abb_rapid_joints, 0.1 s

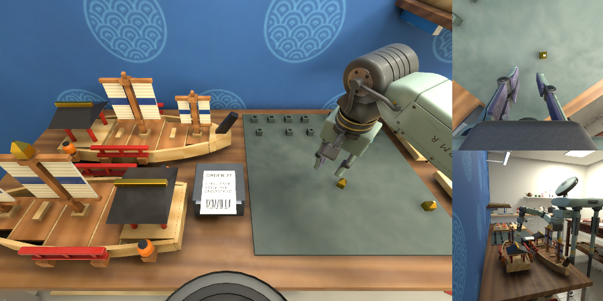R joints 98 101 -70 121 -79 97 -110, 570 -249 100, 13 -11 -99, -69 -72 -1, 34. Torso joints 620. Base. Head 0 46. Camera 236 0 491, 70 0 -72, 0 -100 0
MoveAbsJ [97.8,101.0,-69.6,120.8,-78.7,97.3,-110.5], vmax, fine, tool0;
g_MoveTo 33.8;
Set_torso [620.3];
Set_base [0.0,0.0,0.0];
Set_head [0.1,45.9];

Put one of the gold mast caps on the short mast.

MoveAbsJ [100.6,98.7,-72.2,118.7,-82.3,96.2,-118.9], vmax, fine, tool0;
Set_torso [618.7];
Set_base [0.0,-0.1,0.0];
